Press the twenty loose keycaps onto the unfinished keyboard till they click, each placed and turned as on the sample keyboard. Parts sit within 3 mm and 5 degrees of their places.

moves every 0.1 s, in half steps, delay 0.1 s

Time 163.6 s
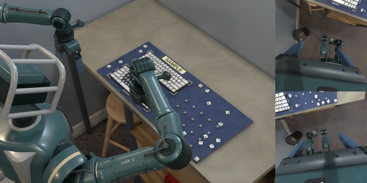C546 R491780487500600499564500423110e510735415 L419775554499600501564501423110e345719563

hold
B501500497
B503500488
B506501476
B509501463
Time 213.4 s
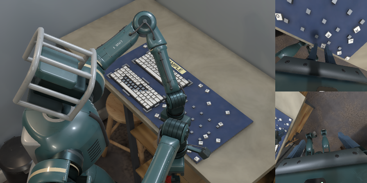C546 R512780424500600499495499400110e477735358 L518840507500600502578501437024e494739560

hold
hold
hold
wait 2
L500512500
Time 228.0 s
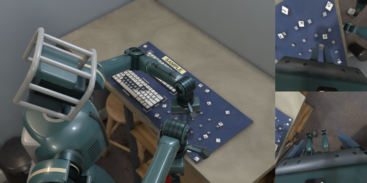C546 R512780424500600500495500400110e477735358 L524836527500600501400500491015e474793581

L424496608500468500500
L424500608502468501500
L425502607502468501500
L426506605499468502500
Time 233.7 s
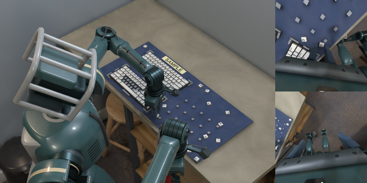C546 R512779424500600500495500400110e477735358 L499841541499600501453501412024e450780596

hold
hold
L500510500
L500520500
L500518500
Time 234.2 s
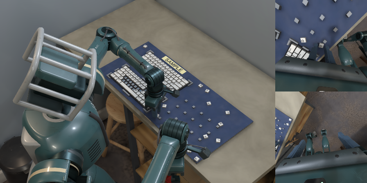C546 R512780424500600500495500400110e477735358 L499843540499600501453501412024e450781596

L500510500
hold
hold
L500500500500500500489
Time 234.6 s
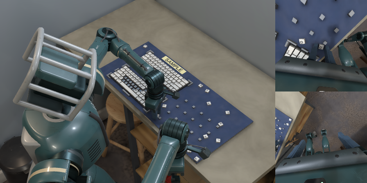C546 R512780424500600500495500400110e477735358 L499844540499600501453501412024e450781596

hold
hold
L500500500500500500496
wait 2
L500484500
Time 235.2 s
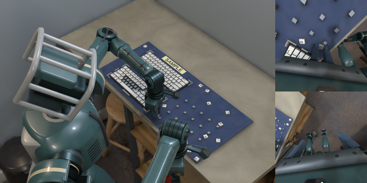C546 R512780424500600500495500400110e477735358 L499844540499600501453501412015e450781596

L499470504
L492468525500508500500
L484476550500516500500
L476482581500526500500
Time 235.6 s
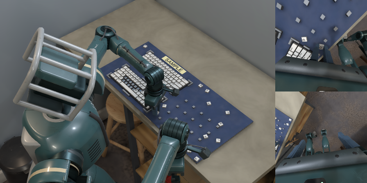C546 R512780424500600500495500400110e477735358 L498839544499600501449501414015e445774598

L470488603500534500500
L467498613500536500500
L468506609500536500500
L472512592500530500500
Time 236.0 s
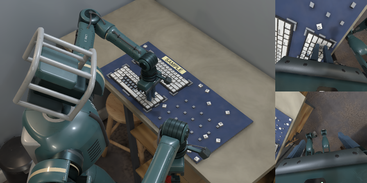C546 R512780424500600500495500400110e477735358 L492837565499600501431500428015e431751598

L479514571500524500500
L487512544500514500500
L493508523500508500500
L497506510
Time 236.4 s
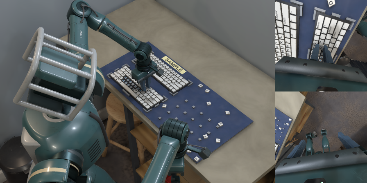C546 R512780424500600500495500400110e477735358 L488840578499600500421500438015e427746596

hold
hold
hold
L501506498
L500512500
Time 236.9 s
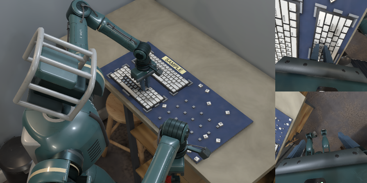C546 R512780424500600500495500400110e477735358 L488841579499600500421500439015e427746596

L500512500
L500506500500500500510
L500502500502500501506
hold
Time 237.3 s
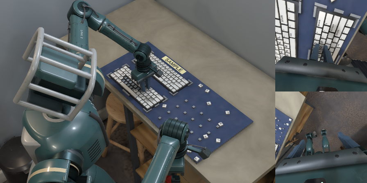C546 R512780424500600500495500400110e477735358 L488842578499600500421500439024e428747597

hold
hold
L500496500
L500494500
L500494500
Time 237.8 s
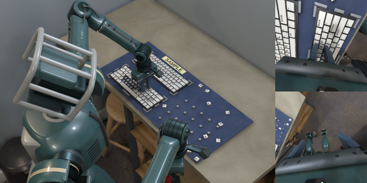C546 R512780424500600500495500400110e477735358 L488842578499600501421500439021e428747597

hold
hold
hold
L500500500500500500479
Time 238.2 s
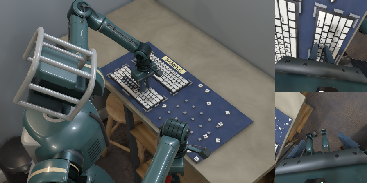C546 R512780424500600500495500400110e477735358 L488842578499600501421500439021e428746597

hold
hold
hold
hold
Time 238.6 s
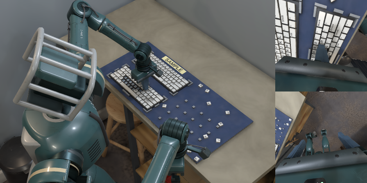C546 R512780424500600500495500400110e477735358 L488842578499600501421500439000e428746597

hold
L500504500
L501510498
L500516497
L498518499
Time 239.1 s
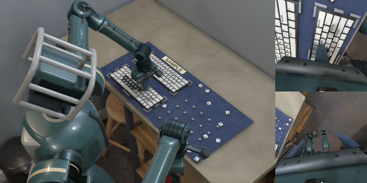C546 R512779424500600500495500400110e477735358 L488842578499600501421500439000e428747597

L498522499
hold
hold
L498520499
hold
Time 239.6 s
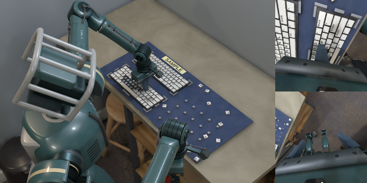C546 R512780424500600500495500400110e477735358 L488843578499600502421500439000e428747597

L498510499
L498490499
L507476485497502500524
L524472460498504499500
L540478429500508500500
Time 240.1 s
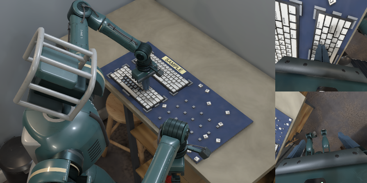C546 R512779424500600500495500400110e477735358 L490839575499600500420500440009e429748597

L559482403500510500500
L567486389500512500500
L570490384500512500500
L570496384500512500500e613646465
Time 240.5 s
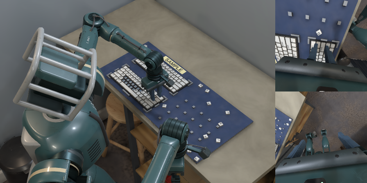C546 R512779424500600499495499400110e477735358 L503836553499600501415500447024e444772598

L571502382500512500500e622624443
L570510381501512498500
L568516379500512500500
L562518393500512500500
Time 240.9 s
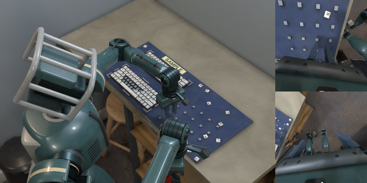C546 R512780424500600499495499400110e477735358 L518838529499600501411500454024e469795583

L550518414498510499500
L535516440498508499500
L520512467
L510508485
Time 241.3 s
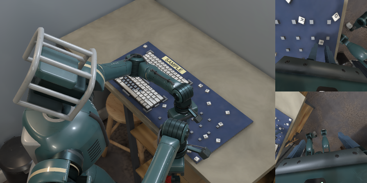C546 R512780424500600499495499400110e477735358 L526841515499600501408500460024e480801572

hold
hold
hold
L498510499
L498520499
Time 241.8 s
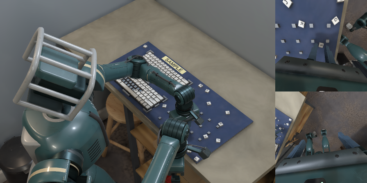C546 R512780424500600500495500400110e477735358 L526841514499600501409500460024e480801571

L500518497
L501510498
hold
hold
